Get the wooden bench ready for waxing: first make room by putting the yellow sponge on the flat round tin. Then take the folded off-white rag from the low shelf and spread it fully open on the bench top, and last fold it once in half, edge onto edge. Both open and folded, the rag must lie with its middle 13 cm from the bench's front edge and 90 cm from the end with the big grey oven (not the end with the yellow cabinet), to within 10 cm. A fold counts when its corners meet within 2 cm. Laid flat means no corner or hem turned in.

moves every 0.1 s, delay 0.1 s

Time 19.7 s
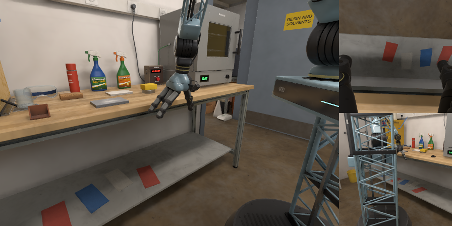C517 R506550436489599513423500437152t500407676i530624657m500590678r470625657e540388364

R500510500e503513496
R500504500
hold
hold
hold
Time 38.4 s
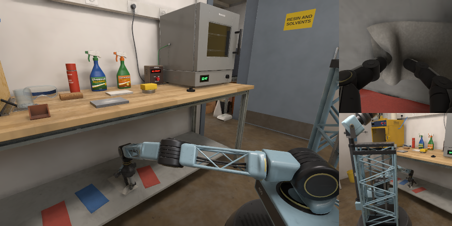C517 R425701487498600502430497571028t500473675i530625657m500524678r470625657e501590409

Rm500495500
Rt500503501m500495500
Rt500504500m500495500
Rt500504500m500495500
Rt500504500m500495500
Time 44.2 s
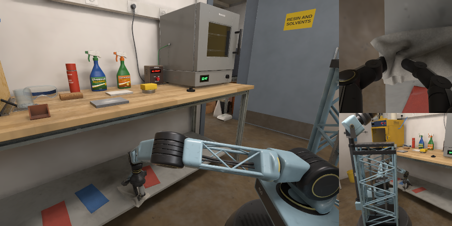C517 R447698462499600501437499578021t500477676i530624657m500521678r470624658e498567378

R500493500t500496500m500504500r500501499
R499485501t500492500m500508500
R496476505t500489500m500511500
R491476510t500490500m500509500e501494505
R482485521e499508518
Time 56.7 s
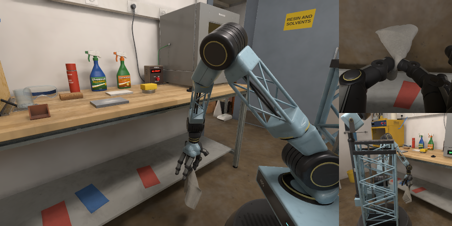C517 R532642460500600500422500437000t500487675i530594676m500510678r470595677e541481391

R500476500e501477498
R500479500e500479500
R500479500e500479500
R500479500e500479500
R500480500e499479500
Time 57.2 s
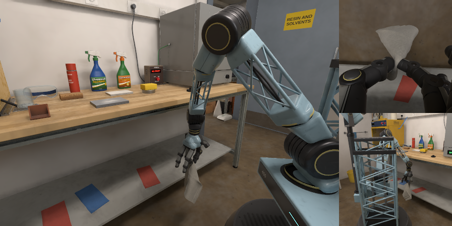C517 R532631460500600500422500437000t500487675i530594676m500510678r470595677e542469390

R500479500e499479500
R501480500e499479500
R500478500e501478500
R500479500e501478500
R500478500e500478500
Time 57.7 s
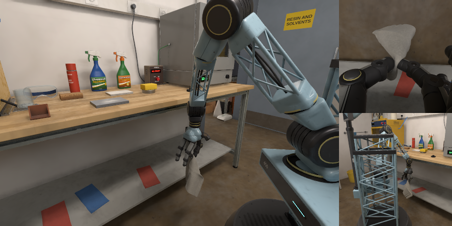C517 R532621460500600500422500437000t500487675i530594676m500510678r470595677e542461391

R500479500e499479500
R500479500e499479500
R500480500e499479500
R500478500e500478499
R500477500e501478499
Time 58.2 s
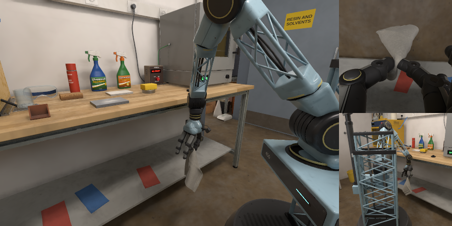C517 R532610460500600500422500437000t500487675i530594676m500510678r470595677e542450391

R500479500e500479500
R500480500e499479501
R500478500e500478500
R500477500e501477500
R500479500e500478500
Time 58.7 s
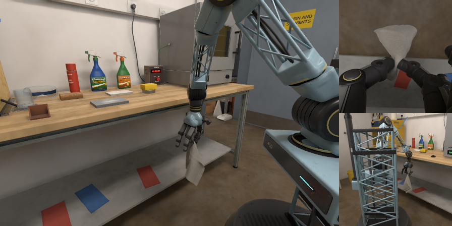C517 R532598460500600500422500437000t500487675i530594676m500510678r470595677e542437391

R500480500e499479500
R500478500e500478499
R500478500e500478499
R500479500e500479500
R500480500e499480501
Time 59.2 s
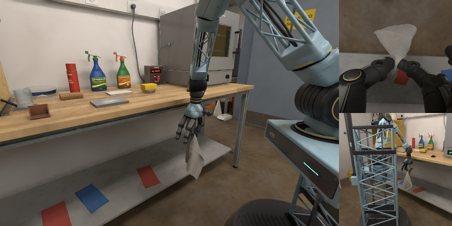C517 R532587460500600500422500437000t500487675i530594676m500510678r470595677e542426391

R500479500e500479500
R500478500e500478500
R500478500e500478500
R500477500e500477500
R500477500e500477500
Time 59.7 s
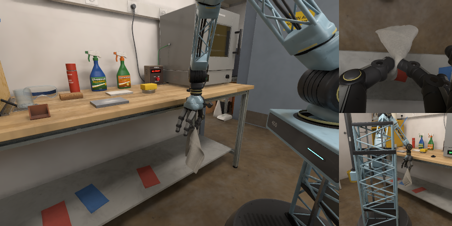C517 R532577460500600500422500437000t500487675i530594676m500510678r470595677e542417391

R500478500e500477500
R500478500e500478500
R500478500e500478499
R500478500e500478500
R501479500e499479500
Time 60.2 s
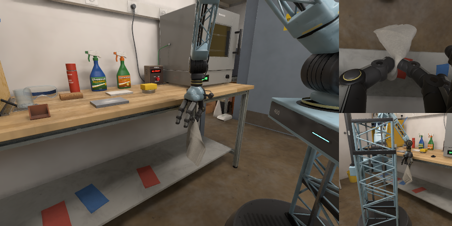C517 R532566460500600500422500437000t500487675i530594676m500510678r470595677e542406391

R501480500e499479501
R500483500e498480502
R500486500e497483503
R500489500e498488501
R500492500e500492500
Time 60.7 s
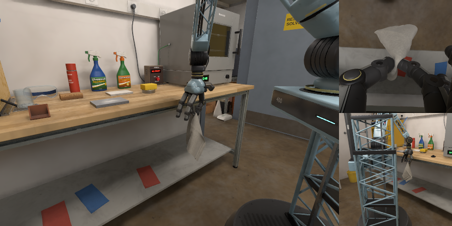C517 R532557460500600500422500437000t500487675i530594676m500510678r470595677e541396391

hold
hold
hold
hold
hold
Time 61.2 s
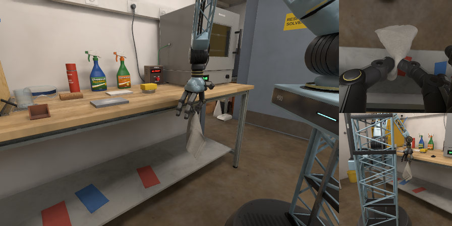C517 R532556460500600500422500437000t500487675i530594676m500510678r470595677e541394392

hold
hold
hold
hold
hold
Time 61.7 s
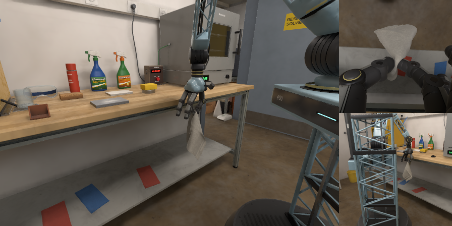C517 R532556460500600500422500437000t500487675i530594676m500510678r470595677e541394392

hold
hold
hold
hold
hold
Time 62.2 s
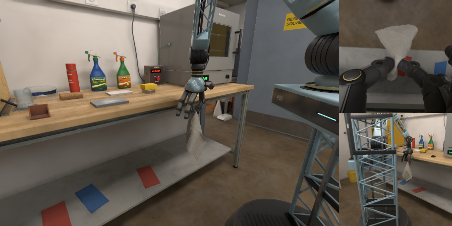C517 R532556460500600500422500437000t500487675i530594676m500510678r470595677e541394392

hold
hold
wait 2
R501493501500499500500
R503484502500497500500
R505474503500495500500
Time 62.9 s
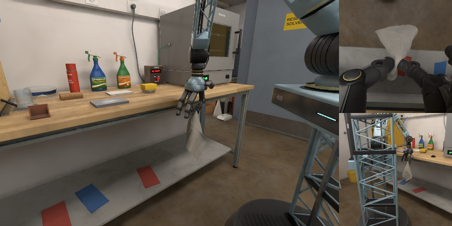C517 R532554460500600500423500436000t500487675i530594676m500510678r470595677e541393391

R506468504500493500500e520482489
R507460506500491500500e526479486
R509452507500490500500e532476485
R511447508500489500500e537475485
R511445509500488500500e540475486
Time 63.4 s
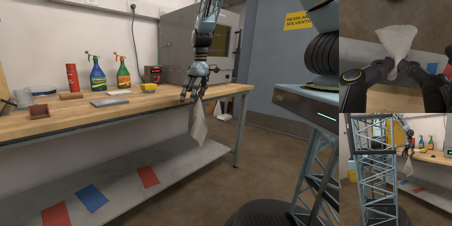C517 R536532463499600500434500425000t500487675i530594676m500510678r470595677e558380384

R511445510500488499500
R512445512500488499500
R513445515500487499500
R514446516500485499500e541484498
R515447518500485499500e538487500
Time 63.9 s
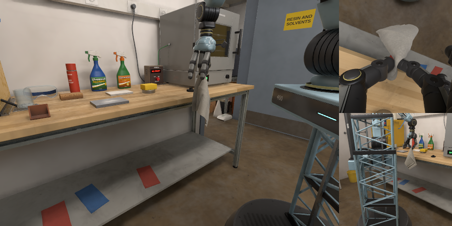C517 R542506469499600500451500413000t500487675i530594676m500510678r470595677e576371382

R515448519500485499500e536489502
R516448520500485500500e535491504
R515448521500485500500e531493504
R513450521500485499500
R509454524500485499500
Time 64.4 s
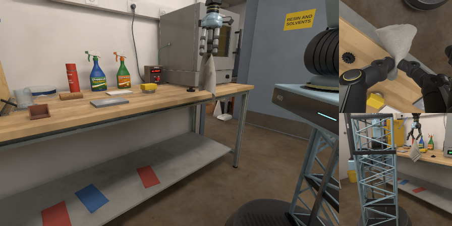C517 R550480479499600501476500403000t500487675i530594676m500510678r470595677e596365383

R501463530500488499500
R492474534
R484487535500498499500
R481495534500499500500
R480499533
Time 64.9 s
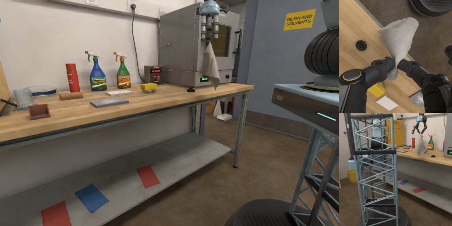C517 R546465496500600500490500401000t500487675i530594676m500510678r470595677e583369389

R480500532e460518521
R482501530
R484501525
R488500519
R492499513
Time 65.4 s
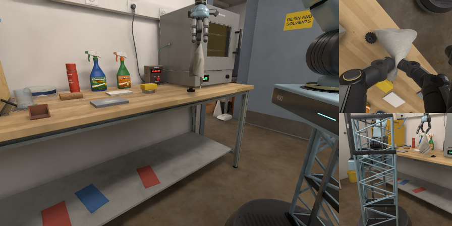C517 R538466509500600500490500401000t500487675i530594676m500510678r470595677e569376398

R496500506
hold
R500500500
hold
hold
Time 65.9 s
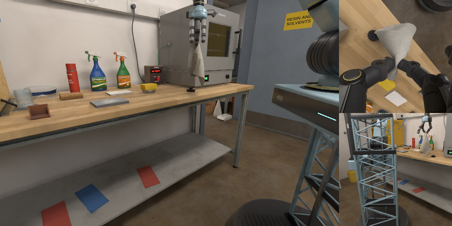C517 R536465511500600500490500401000t500487675i530594676m500510678r470595677e567378401

hold
hold
hold
hold
hold
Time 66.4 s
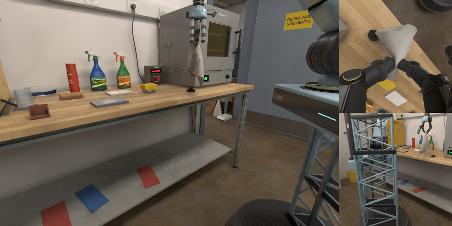C517 R536466511500600500490500401000t500487675i530594676m500510678r470595677e567378401

hold
hold
hold
hold
hold
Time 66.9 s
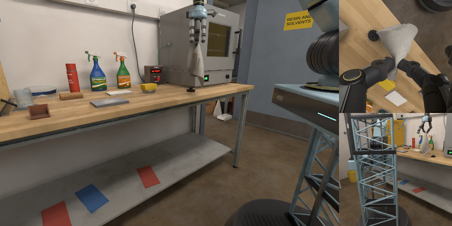C517 R536466511500600500490500401000t500487675i530594676m500510678r470595677e567378401

hold
hold
hold
hold
hold
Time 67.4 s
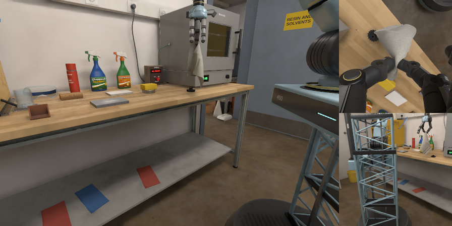C517 R536466511500600500490500401000t500487675i530594676m500510678r470595677e567378401

hold
hold
hold
R497507497
R494516494
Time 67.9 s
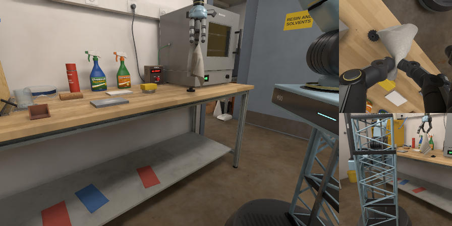C517 R536466511500600500490500401000t500487675i530594676m500510678r470595677e567378401

R490527489e491503495
R487534486
R484539484
R484541483
R486541481e488506493
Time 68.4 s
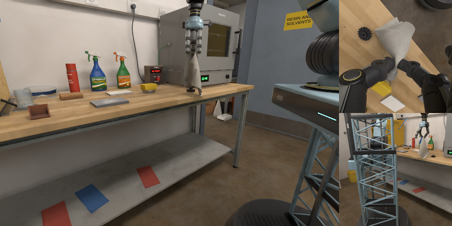C517 R530484504500600500490500401000t500487675i530594676m500510678r470595677e562380398

R489540477e489504491
R498535470e498498486
R506529464e508492483
R510526461e512491481
R506527463
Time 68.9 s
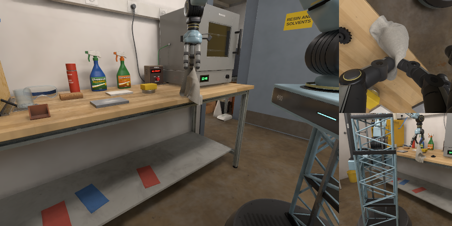C517 R529501489500600501490501401000t500487675i530594676m500510678r470595677e562379391

R495527472
R485525482
R482520491
R487514496
R494506498
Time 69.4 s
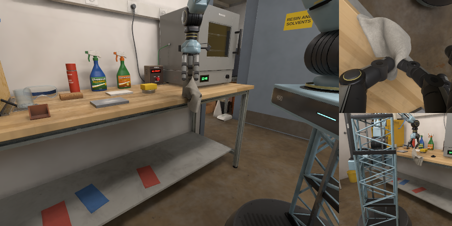C517 R524512480500600501490501401000t500487675i530594676m500510678r470595677e559380388

hold
hold
hold
hold
hold
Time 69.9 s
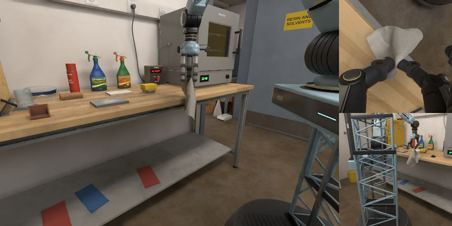C517 R524513479500600500490500401000t500487675i530594676m500510678r470595677e558381388

hold
hold
hold
hold
hold
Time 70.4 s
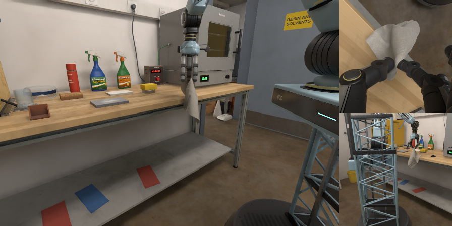C517 R524513479500600500490500401000t500487675i530594676m500510678r470595677e558381388

hold
hold
hold
hold
hold
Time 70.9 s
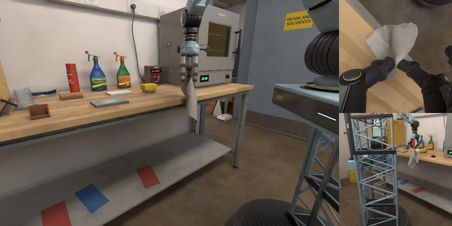C517 R524513479500600500490500401000t500487675i530594676m500510678r470595677e558381388

hold
hold
hold
hold
hold
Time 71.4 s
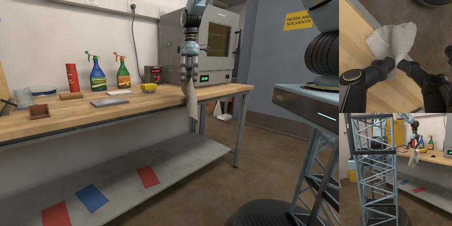C517 R524513479500600500490500401000t500487675i530594676m500510678r470595677e558381388

hold
R499494506500502500500
R497488512500503500500e495503502
R495480519500505500500e494504504
R493474524500506500500e494505506
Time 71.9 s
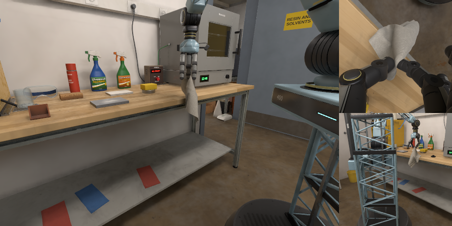C517 R522509484500600500486500401000t500487675i530594676m500510678r470595677e557382389

R492469528500508500500e494505509
R492468531500508500500e492507511
R492468531500508500500
R492468531500508500500
R492467531500508500500
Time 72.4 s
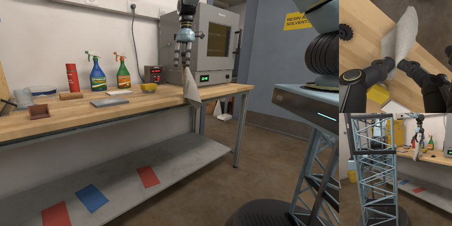C517 R519494497500600500474500404000t500487675i530594676m500510678r470595677e554384393

R491468531500508500500
R491469529500508500500e490511517
R493474525500507500500e490510514
R495492508501505500500e494505504
R499512491e499499492
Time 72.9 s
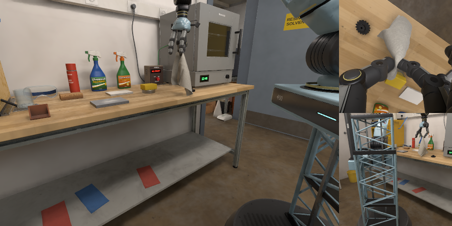C517 R514480511500600500460500408000t500487675i530594676m500510678r470595677e549389402

R501525476500501501500e501495483
R502529473
R503530472500500500500
R502530472
R502530471
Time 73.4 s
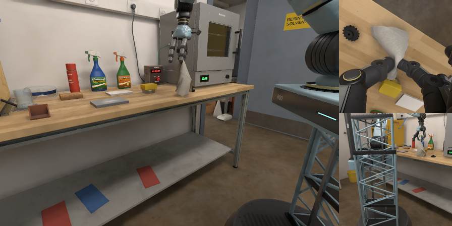C517 R515492500500600500460500409000t500487675i530594676m500510678r470595677e550387396

R502530472e499498484
R503528474e498500486
R502524477
R501519483
R501512489
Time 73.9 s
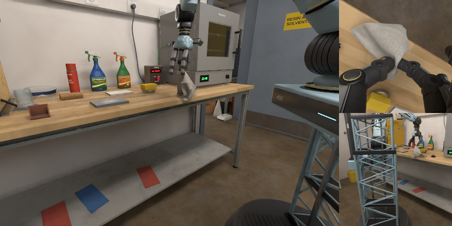C517 R516506487500600500460500409000t500487675i530594676m500510678r470595677e550386389

R500506494
hold
hold
hold
hold
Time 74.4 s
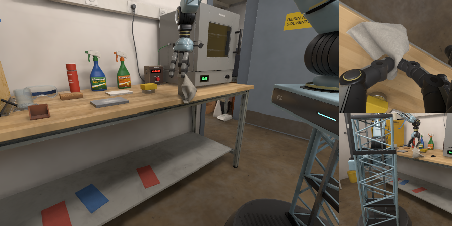C517 R516509484500600500460500409000t500487675i530594676m500510678r470595677e550386388

R498504493
R495509486
R493512480500499500500
R492513479e497501488
R493511482500499500500
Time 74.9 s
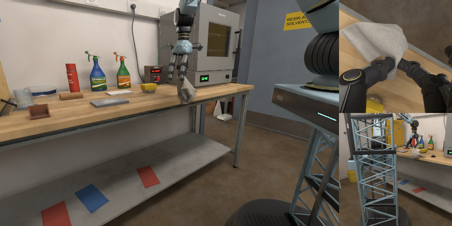C517 R514512479500600500460500408000t500487675i530594676m500510678r470595677e550386385

R495509486
R498504493
hold
R500500500
hold
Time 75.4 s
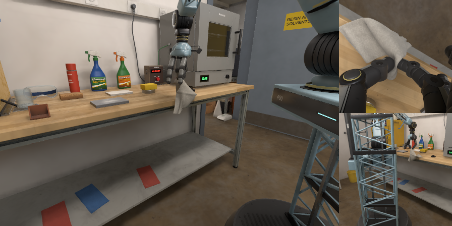C517 R513515474500600500461500408000t500487675i530594676m500510678r470595677e549386382

hold
hold
hold
hold
hold
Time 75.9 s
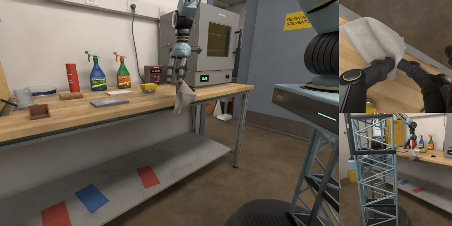C517 R513515474500600500461500408000t500487675i530594676m500510678r470595677e549386382

hold
hold
hold
hold
hold
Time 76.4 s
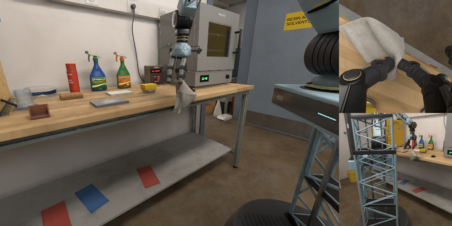C517 R513515474500600500461500408000t500487675i530594676m500510678r470595677e549386382

hold
R494505498500499500500
R488510496500498500500
R480515495500497500500
R477518494500497500500e482513499
R475520493500497500500
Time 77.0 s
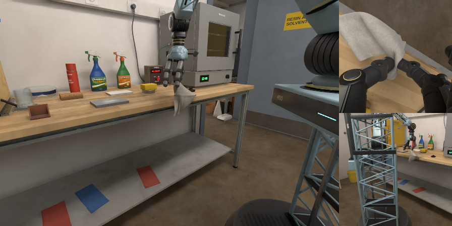C517 R507520472500600500463500407000t500487675i530594676m500510678r470595677e547388383

R474521493500497500500
R475519494500497500500
R477518494500497501500
R482514494
R488510497501499501500e492508498
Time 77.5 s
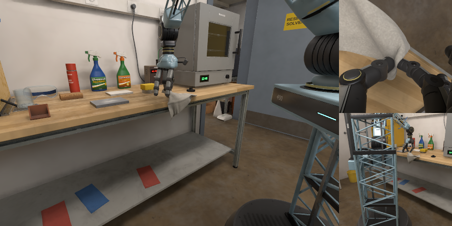C517 R495530469500600500468500405000t500487675i530594676m500510678r470595677e537395383

R494504499e495505497
R498502499500499500500
hold
hold
hold
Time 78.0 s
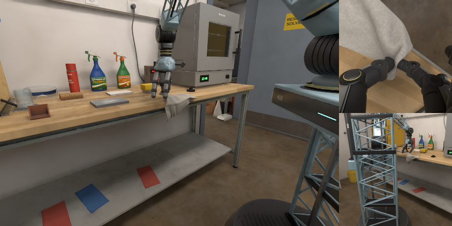C517 R492532468500600500469500405000t500487675i530594676m500510678r470595677e535398382

hold
R495500505
R489500511
R484501518
R481501522
R480501524e485518515
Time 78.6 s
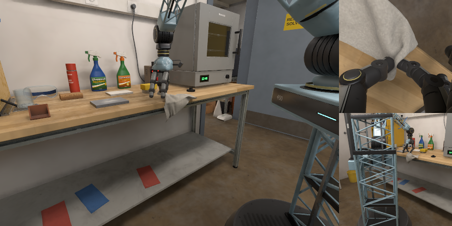C517 R488532473500600500469500405000t500487675i530594676m500510678r470595677e531402387

R479502523
R479502522
R481501521
R485501517
R490501512
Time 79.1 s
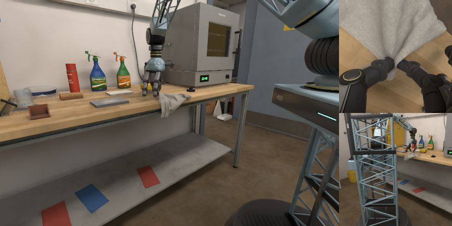C517 R478533483500600500469500405000t500487675i530594676m500510678r470595677e526409393

R495500506
hold
hold
hold
R500500500
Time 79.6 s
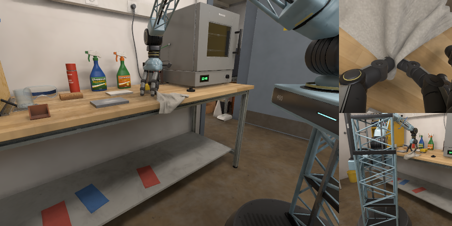C517 R475533487500600500469500405000t500487675i530594676m500510678r470595677e525411396

hold
hold
hold
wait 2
R495502502
R489504505
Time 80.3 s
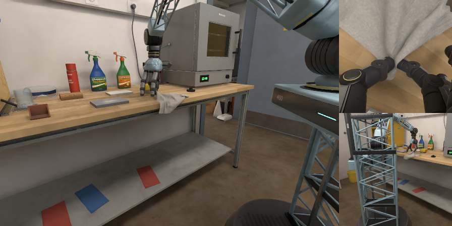C517 R475533487500600500469500405000t500487675i530594676m500510678r470595677e524412396

R485506507e491514505
R484506508e490515505
R486506506
R491507505
R495507503
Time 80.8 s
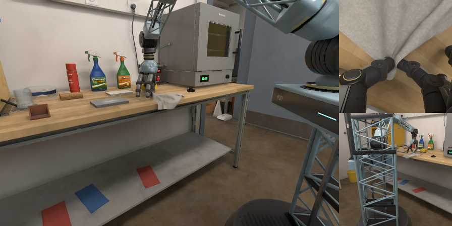C517 R468536490500600500469500405000t500487675i530594676m500510678r470595677e520418399

R496505502
R498503501
hold
hold
hold
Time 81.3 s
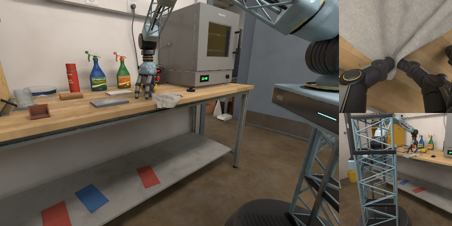C517 R467538491500600500469500405000t500487675i530594676m500510678r470595677e520419400

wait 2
Rt500501498i500508496m500495496r500508496
Rt500487500i500520489m500512499r500520488
Rt500478500i500524486m500524500r500521488
Rt500476501i500521486m500527501r500516490
Ri500513490m500518501r500514489
Rt500491500i500508493r500507494
